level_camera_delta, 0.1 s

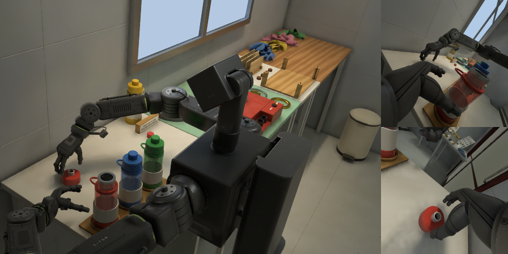R -304 874 1099, -1 100 0, -60 0 -80, 69, tips 12 -1 104, 20 80 105, 5 80 105, -8 34 55, -18 33 50. L -213 808 874, 85 30 43, 46 0 -89, 81, tips 13 8 104, 20 -87 105, 6 -86 105, -8 -34 56, -18 -33 50. Base. Camera 1736, 7 51 86, 99 -13 0

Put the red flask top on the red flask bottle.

R500500500500500500499t500500500i500500500m500500500r500500499l501500499 L501505500500500500500t500500500i500500500m500500500r500500500l500500500 B500500500
